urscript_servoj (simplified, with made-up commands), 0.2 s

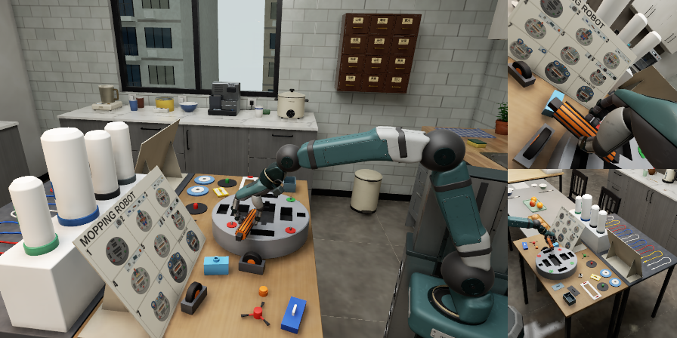R joints 83 16 91 37 0, 144 -587 999, 0 0 -100, 12 -99 0, 28, tips 15 25 124, 24 68 125, 6 68 125. Torso joints 473. Base. Camera 894 -232 1495, -85 -38 -37, -42 91 2
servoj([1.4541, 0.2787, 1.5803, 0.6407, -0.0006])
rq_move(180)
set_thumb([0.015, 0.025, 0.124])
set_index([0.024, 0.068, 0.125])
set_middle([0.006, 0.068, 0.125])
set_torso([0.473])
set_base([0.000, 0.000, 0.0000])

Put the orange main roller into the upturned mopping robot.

servoj([1.4523, 0.2803, 1.5785, 0.6408, 0.0012])
rq_move(219)
set_thumb([0.016, 0.040, 0.120])
set_index([0.023, 0.060, 0.123])
set_middle([0.006, 0.062, 0.123])
set_base([-0.059, -0.002, 0.0696])
